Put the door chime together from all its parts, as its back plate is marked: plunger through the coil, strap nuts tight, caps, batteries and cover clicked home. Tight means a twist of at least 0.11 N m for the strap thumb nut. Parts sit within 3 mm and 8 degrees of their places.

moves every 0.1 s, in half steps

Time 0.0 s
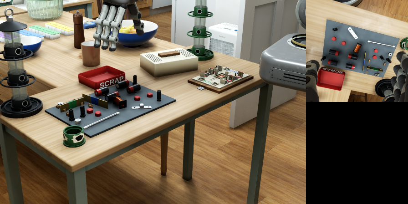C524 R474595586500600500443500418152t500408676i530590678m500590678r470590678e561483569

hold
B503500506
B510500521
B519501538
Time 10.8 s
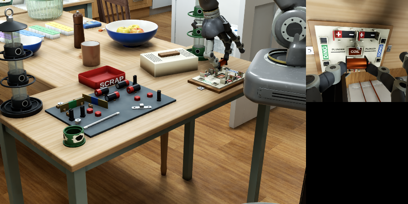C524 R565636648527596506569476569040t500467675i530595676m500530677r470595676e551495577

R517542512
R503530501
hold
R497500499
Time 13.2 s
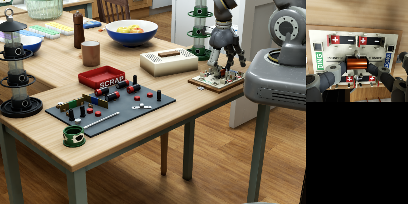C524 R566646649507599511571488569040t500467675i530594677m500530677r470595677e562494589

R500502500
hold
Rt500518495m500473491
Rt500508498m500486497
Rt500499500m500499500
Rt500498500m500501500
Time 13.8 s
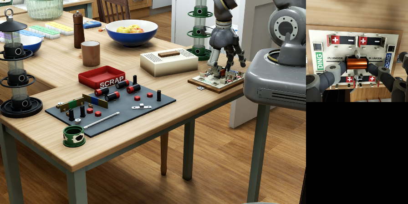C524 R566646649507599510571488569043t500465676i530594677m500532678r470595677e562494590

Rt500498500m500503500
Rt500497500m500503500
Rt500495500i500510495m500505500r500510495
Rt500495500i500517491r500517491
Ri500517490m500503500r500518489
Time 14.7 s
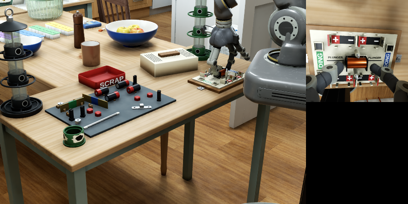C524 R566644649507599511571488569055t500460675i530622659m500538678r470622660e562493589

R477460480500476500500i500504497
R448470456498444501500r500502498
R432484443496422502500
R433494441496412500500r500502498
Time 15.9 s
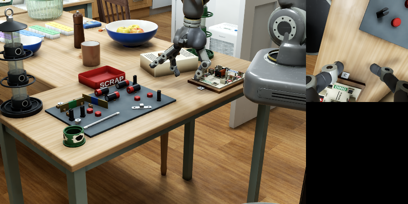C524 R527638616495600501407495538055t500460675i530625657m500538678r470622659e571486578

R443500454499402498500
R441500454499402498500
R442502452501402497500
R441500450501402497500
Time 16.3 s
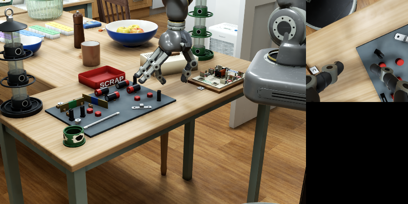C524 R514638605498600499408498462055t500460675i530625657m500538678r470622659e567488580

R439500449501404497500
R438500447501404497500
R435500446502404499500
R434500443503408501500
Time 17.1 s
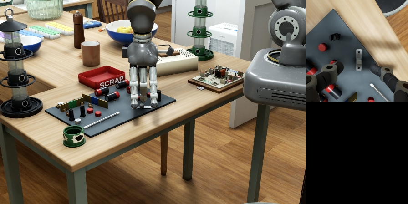C524 R489642583500600502508502400055t500460675i530625657m500538678r470622659e552496583

R490522492500484500500
hold
R500502500
R502500499501500502500
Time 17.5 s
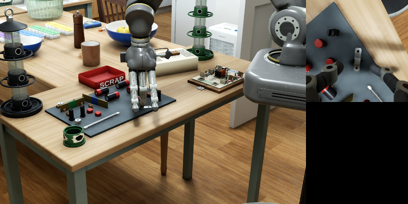C524 R488644583500600502512502401055t500460675i530625657m500538678r470622659e549498584

hold
Rm500499500r500502498
Rt500509500m500491500
Rt500511500m500488500
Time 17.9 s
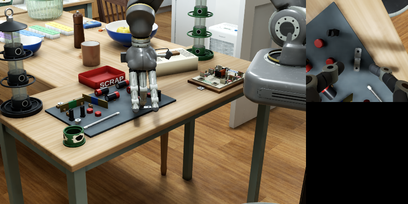C524 R488645583500600502512502401051t500461675i530625657m500536678r470622660e549498583

R502500499t500511500m500488500
Rt500501500m500498500
R502506499500502500500t500506499i500498502m500491498r500501499
R502518499498504501500t500503500i500499500m500497500r500503497
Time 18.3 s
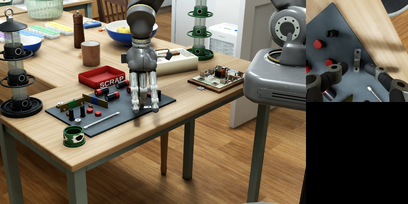C524 R488645582500600502512502401033t500470675i530625657m500526678r470621660e549498583

R502524499498504501500t500504500
R500524500500502500500t500500501i500501499
R500516500t500506499i500502499m500489497r500502498
R500506500t500502500i500505496m500499500r500504496
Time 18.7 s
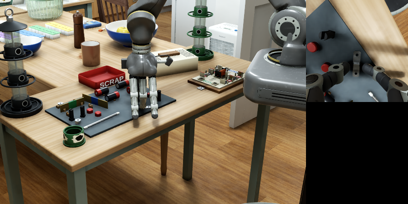C524 R488650582500600502510502401020t500474675i530622660m500518677r470620661e546500584

Rt500506499i500502498m500492498r500503497
R500500500t500500501i500502498m500505502
Rt500499501i500501499m500502501r500505496
Rt500503501m500498502
Rt500504500m500496500
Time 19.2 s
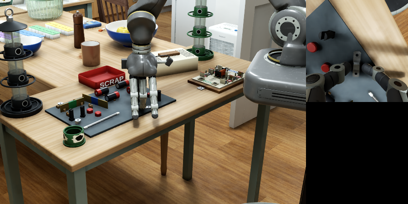C524 R488650582500600502510502401020t500476676i530624657m500519678r470621660e546500584

Rt500505500m500495500
Rt500505500m500494500
Rt500505500
Rt500501499m500498499
Rt500504498i500498502m500493497r500500499
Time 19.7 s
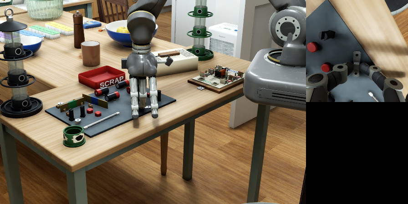C524 R488650582500600502510502401010t500481676i530624657m500515679r470623659e546500584

Rt500507497i500493506m500488494r500496503
Rt500510496m500486493r500493506
Ri500492506m500487494r500493505
R503486501i500492506m500487495r500495504
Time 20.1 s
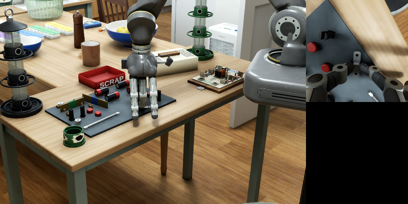C524 R488650582500600502510502401008t500481676i530618662m500513677r470615665e546500584

R504464505500502500500i500492506r500495503
R523446520500508500500i500492505r500494504
R548438542500516500500i500492505
R570448560500522500500i500492505r500494503
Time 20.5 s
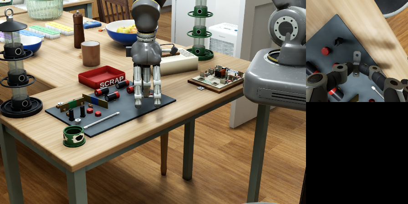C524 R494639587499600502504502400008t500481676i530607670m500513677r470607670e557493583

R581468570499526498500i500492505
R586484575499530498500i500494503r500496502
R586492577500532500500i500497501r500494503
R587498579500532500500
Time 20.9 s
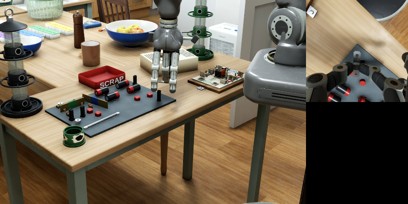C524 R510635601500600502484502401008t500481676i530599675m500513677r470602673e571488582

R589500578499532498500i500497501r500495502
R587500579501534497500
R588500576501534497500t500510496i500496502r500497501
R588500576502532499500
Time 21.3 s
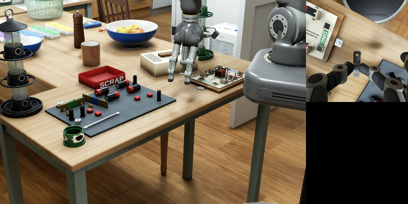C524 R532635621500600501457501410008t500481676i530596676m500513677r470596676e579486584

R587498579502532499500
R588498576499530498500
R588500576499528498500
R582500572502526499500
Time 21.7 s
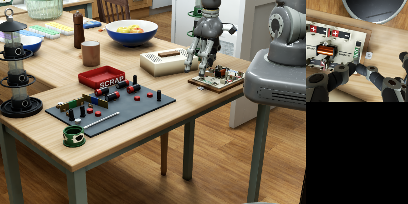C524 R552635638501600500437501422000t500486674i530595676m500506675r470595676e585487588

R572500566502520499500m500493497
R555504547501512497500t500499502i500530480m500503503r500530481
R525506521502506499500t500500502m500502503
R503502503502502499500m500500503
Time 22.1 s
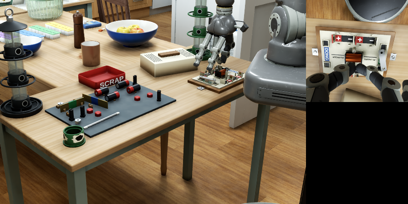C524 R564635649501600501429501430000t500485675i530616663m500508677r470618663e589488593

Rt500503501
Rt500504500
R500500500500500500500t500505500
Rt500501500m500497499
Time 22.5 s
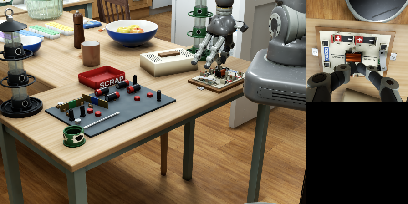C524 R564635648501600501429502430000t500488676i530624657m500508679r470624657e588488592

R493500494493498494500t500498500m500500499
R482500491486496489500t500492499m500508499
R472502487477492480500t500489499m500514499
R467504480469490470500t500490500m500514500
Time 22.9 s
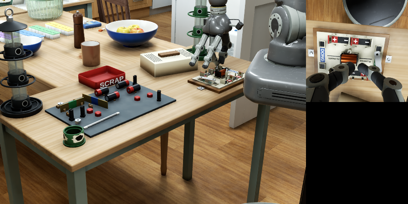C524 R562635647507600494430501428004t500484676i530624657m500511678r470624657e584491597

R462508480463488464500t500493500
R463512482463488462500
R465516481464488460500
R467520480464488460500
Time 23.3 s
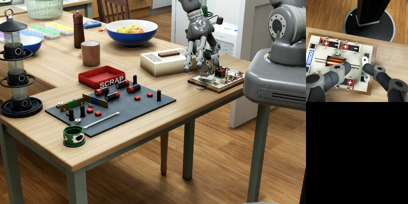C524 R554637642534589470437498422024t500475676i530624657m500523678r470624657e568504612

R472526482469490462500
R478530486473490466500
R486530489480492476500
R493530494490496487500
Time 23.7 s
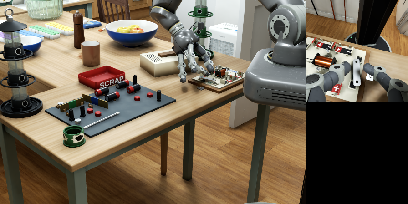C524 R549643638560566455443496418025t500475676i530624657m500523678r470624657e552523621

R499520498
hold
hold
R500508500
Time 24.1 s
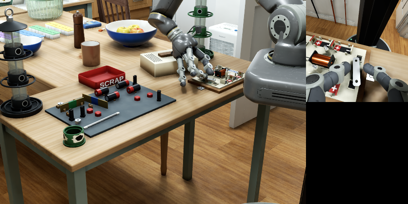C524 R549645638562564455444496417025t500475676i530624657m500523678r470624657e551526622

R500518500
R500520500499500498500
R500518500
hold
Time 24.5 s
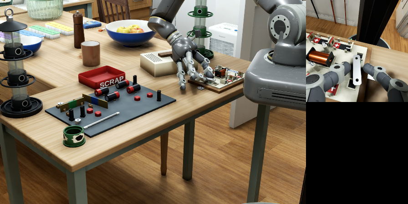C524 R549649638562564454443496418025t500475676i530624657m500523678r470624657e549529623

hold
Rt500503501m500495500
Rt500504501
R499502498t500505500m500494500
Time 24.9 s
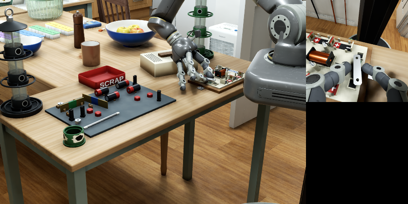C524 R549649638562564455443497418022t500476676i530624657m500521678r470624657e549529623

Rt500506500m500494500
R499500498t500506500m500494500
R499498498t500506500m500494500
R499494498t500503499i500499501m500495498
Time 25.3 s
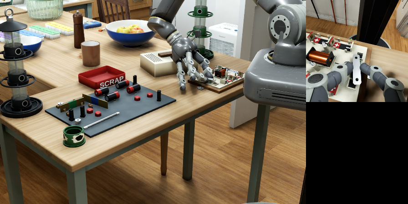C524 R549649638562564455444496417012t500480677i530624657m500516679r470624657e549529623

R500490500t500505497i500496504m500490495r500497503
R500484500i500493506r500492507
R500482500t500504498i500492506m500493497r500491508
R500488500i500492506m500494498r500492506
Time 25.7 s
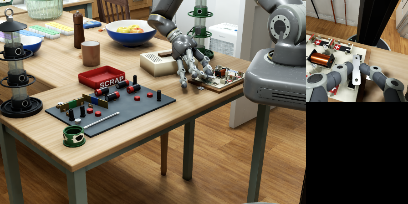C524 R548646638562564455444496417011t500480676i530618662m500515678r470618663e550527622

Ri500492506r500495504
Ri500492505r500496503
Ri500492505r500496503
R500498500i500492505r500499501
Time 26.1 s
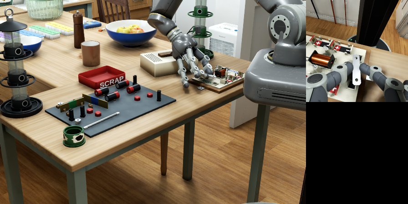C524 R548645638562564454444496417011t500480676i530608669m500515678r470612668e550526622

R499492507
R498486514
R496488524
R493496532
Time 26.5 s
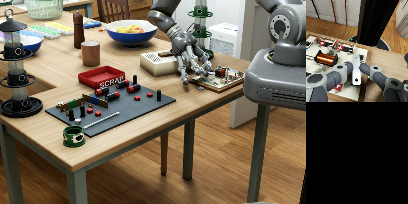C524 R548643641562564455444496417011t500480676i530603672m500515678r470612668e550526622

R494502534
R494502534
R496500529
R495500522
